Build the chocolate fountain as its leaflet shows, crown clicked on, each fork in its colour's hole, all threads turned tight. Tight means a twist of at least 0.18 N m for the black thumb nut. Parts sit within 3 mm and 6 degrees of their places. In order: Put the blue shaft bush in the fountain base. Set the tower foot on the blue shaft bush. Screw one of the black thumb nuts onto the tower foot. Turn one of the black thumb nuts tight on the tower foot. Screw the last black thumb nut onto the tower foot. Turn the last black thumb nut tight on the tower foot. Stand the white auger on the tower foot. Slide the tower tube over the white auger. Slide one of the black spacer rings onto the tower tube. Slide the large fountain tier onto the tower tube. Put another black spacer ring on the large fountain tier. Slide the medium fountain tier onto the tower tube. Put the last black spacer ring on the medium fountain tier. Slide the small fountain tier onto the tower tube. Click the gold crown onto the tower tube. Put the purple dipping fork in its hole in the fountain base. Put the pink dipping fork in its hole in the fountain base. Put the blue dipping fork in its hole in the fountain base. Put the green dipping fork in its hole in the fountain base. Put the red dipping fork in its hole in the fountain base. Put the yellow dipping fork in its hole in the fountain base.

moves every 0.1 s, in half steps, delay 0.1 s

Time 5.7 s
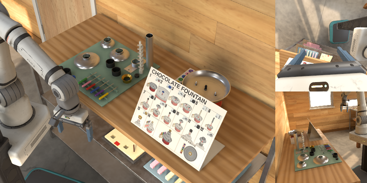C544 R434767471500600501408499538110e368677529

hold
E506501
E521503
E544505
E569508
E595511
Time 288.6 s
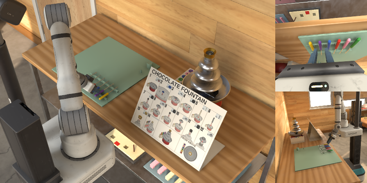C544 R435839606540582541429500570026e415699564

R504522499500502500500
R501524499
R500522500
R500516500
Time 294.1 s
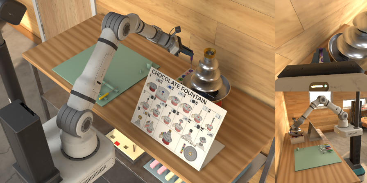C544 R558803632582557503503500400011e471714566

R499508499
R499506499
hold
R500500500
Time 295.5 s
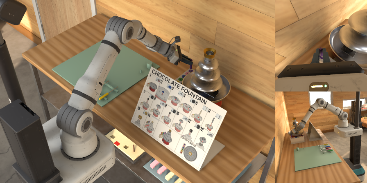C544 R558818632582557503503500400011e473721571

R500514500
R500506500
hold
hold
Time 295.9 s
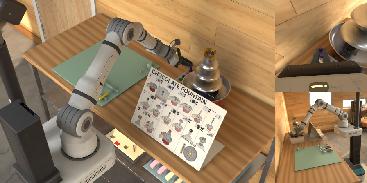C544 R558821632582557503503500400011e474724572

R500500500500500500510
R500500500500500500508
hold
hold
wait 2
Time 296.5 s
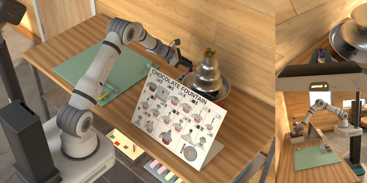C544 R558821632582557503503500400019e474724572

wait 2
R493492499
R484484499499500501500
R465476498494496503500
R443476497486488503500
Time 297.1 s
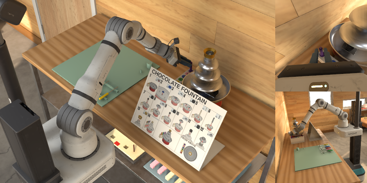C544 R556818632582558503504499400019e473722572

R415480497472472503500
R393490497455456506500
R380502495438442505500
R374512495426430503507
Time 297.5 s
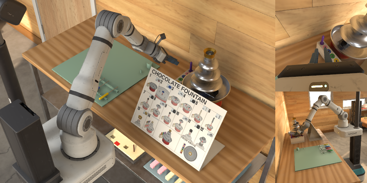C544 R536815631579561508529474408019e464713569

R373516497422422501500
R373518497421418500500
R374520495424414497500
R373520494426412494500
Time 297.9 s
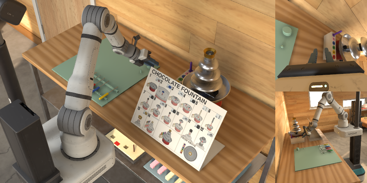C544 R509819630572567516568435467026e451705567

R371520495428410493500
R371520495429410488500
R373522497432408486500
R373522497435406486500
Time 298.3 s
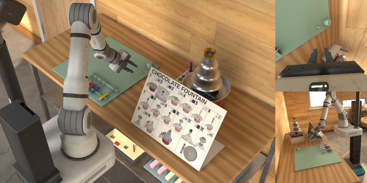C544 R484822628565572524561432541026e439701566

R373522497438404483500
R371522495441402480500
R370524497445402479500
R370524497449406477500
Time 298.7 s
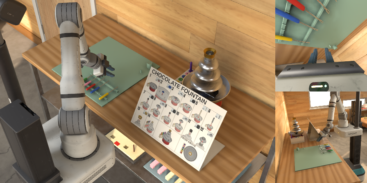C544 R456827627555577532501461592026e426699565

R374528495458416480500
R380530495468430484500
R400532495479450490500
R424532497490470496500
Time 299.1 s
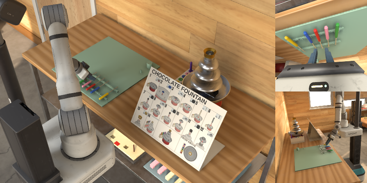C544 R429833625545581539440495580026e412701565

R455524500496484499500
R477516500
hold
hold
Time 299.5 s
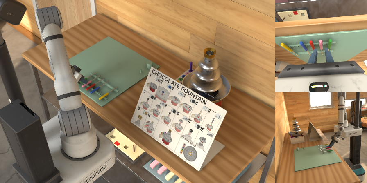C544 R417838625541582541429500570026e405704567

R500500500
hold
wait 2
R500504500
R500510500
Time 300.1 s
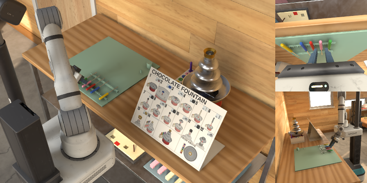C544 R417838625541582541429500570026e405705567

R500518500
R500522500
R500522500
R500520500
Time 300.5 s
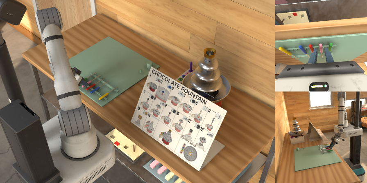C544 R417843625541582541429500570026e404707569

R500516500
R500510500
R500506500
hold
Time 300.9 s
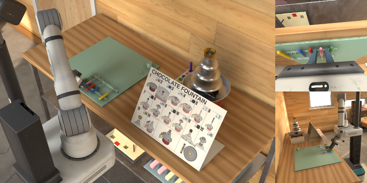C544 R417846625541582541429500570026e404710571

hold
R500498500500500500474
hold
hold
hold
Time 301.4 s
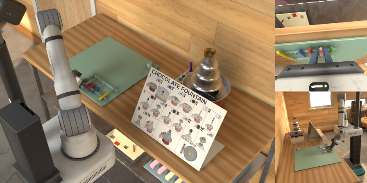C544 R417846625541582541429500570020e404710571

hold
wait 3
R500492500
R501482499
R508466500501502501500
